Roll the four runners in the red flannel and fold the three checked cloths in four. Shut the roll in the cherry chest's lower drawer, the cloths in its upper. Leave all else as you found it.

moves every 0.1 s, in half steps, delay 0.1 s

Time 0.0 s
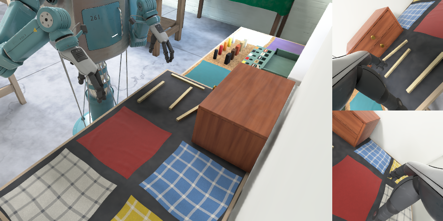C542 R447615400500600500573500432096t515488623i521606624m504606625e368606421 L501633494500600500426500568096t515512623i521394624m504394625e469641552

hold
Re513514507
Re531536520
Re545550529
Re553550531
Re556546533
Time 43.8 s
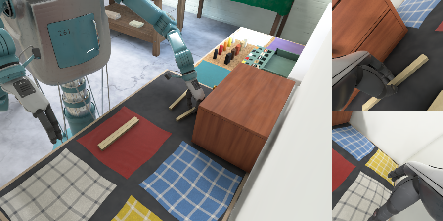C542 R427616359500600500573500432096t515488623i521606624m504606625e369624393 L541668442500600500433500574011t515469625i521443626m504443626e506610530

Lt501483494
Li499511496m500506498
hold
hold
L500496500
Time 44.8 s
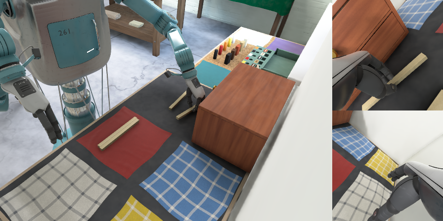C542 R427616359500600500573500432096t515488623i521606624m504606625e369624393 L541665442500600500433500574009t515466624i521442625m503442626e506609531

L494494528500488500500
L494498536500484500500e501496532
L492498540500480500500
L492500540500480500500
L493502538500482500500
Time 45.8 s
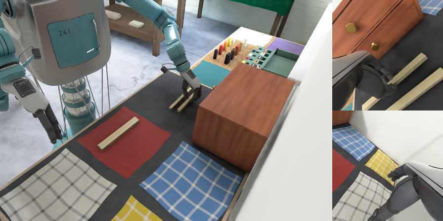C542 R427616359500600500573500432096t515488623i521606624m504606625e369624393 L538666457500600500417500555009t515466624i521442625m503442626e505610543

L500512500
L500508500
L500504500
hold
hold
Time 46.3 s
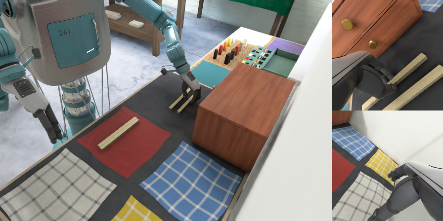C542 R427615359500600500573500432096t515488623i521606624m504606625e369624393 L538668458500600500417500555009t515466624i521442625m503442626e504611543

hold
Lt501492498i500505498m501503498
Lt501500500i500501500m500501500
Lt500501500i500499500m500499500
Lt500501500i500498500m500498500
Lt500501500i500498500m500497500
Lt500502500i500497500m500497500
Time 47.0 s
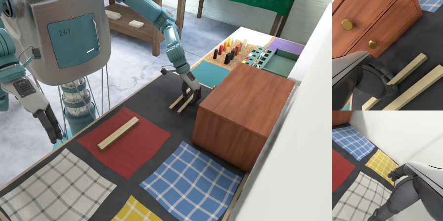C542 R427616359500600500573500432096t515488623i521606624m504606625e369624393 L538668458500600500417500555013t516468624i521441626m504441626e504611543

Lt500505500i500495500m500494500
Lt500503500
Lm500497500
hold
hold
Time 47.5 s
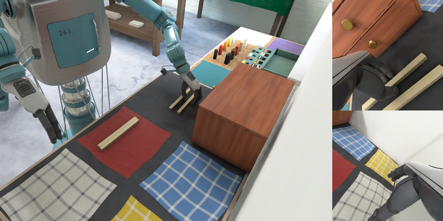C542 R427616359500600500573500432096t515488623i521606624m504606625e369624393 L538668458500600500417500555022t515472624i521435626m504434626e504611543

L500498500
L500494500
L500488500
L500484500
L500480500
L500482500
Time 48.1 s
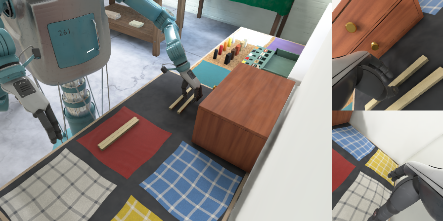C542 R427616359500600500573500432096t515488623i521606624m504606625e369624393 L538665458500600500417500555022t515472624i521435626m504434626e505610543

hold
hold
hold
Lt500505500i500495500m500495500
L498500499t500510500i500489500m500490500
L496500501t500515500i500485500m500485500
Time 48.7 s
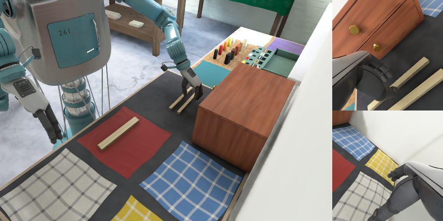C542 R427616359500600500573500432096t515488623i521606624m504606625e369624393 L538663458500600500417500555028t515474624i521432626m504432626e505609544

L494500504t500517500i500483500m500483500
L494500504t500514500i500487500m500487500
L494500504t500508500
L494500504
L494500504
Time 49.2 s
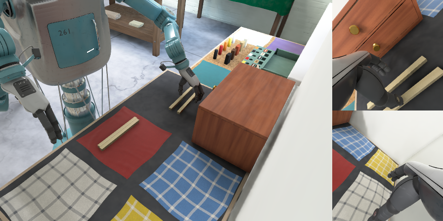C542 R427616359500600500573500432096t515488623i521606624m504606625e369624393 L536663458500600500417500555067t515494625i521412626m504412626e505609545

L494500504
L494500504
L494500504
L494500504
L494500504
